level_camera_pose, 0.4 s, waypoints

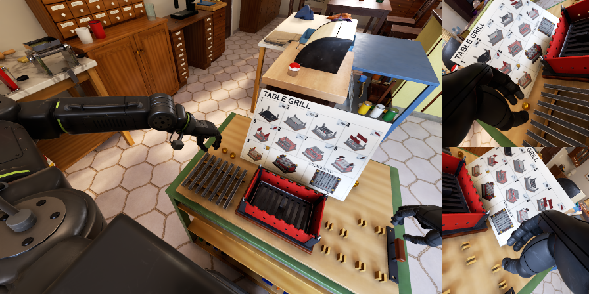R 414 427 126, -1 99 11, -10 -11 99, 18, tips 13 24 104, 20 55 106, 6 55 106, -8 34 55, -18 33 49. L -34 433 378, 8 100 4, -92 9 -39, 17, tips 12 -25 104, 20 -54 105, 5 -54 105, -8 -34 55, -18 -33 50. Base. Head 29 49. Camera 641, 0 75 66, 100 0 0
R604607282499599511490489599018t500500500i500500500m500500500r500500500l500500500 L492608344508600504408509461017t500500500i500500500m500500500r500500500l500500500 B500500500 E500500

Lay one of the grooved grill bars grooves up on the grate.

Rm500499500r500500499l500500499 L504626338505600501400504507019t500501500i500499500m500499500
